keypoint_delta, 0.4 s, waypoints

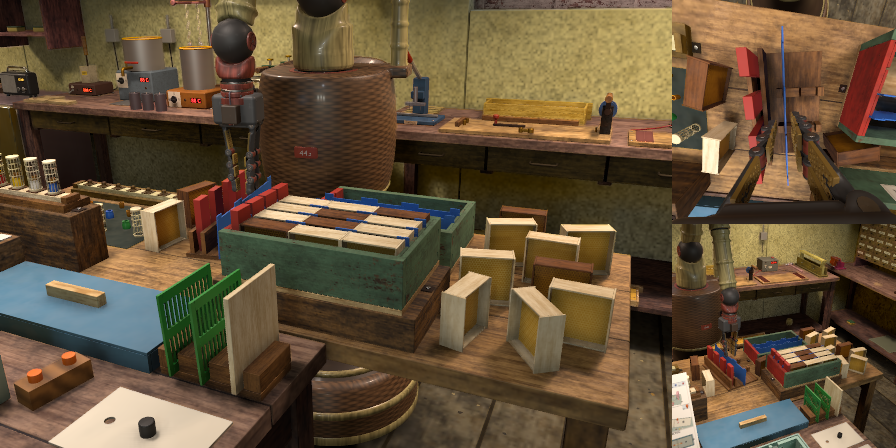R -196 349 1199, 0 100 0, 97 0 -25, 23. Base. Camera 1211, -1 35 94, 100 2 0

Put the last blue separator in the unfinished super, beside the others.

R500553502501500499501500500 B500500500
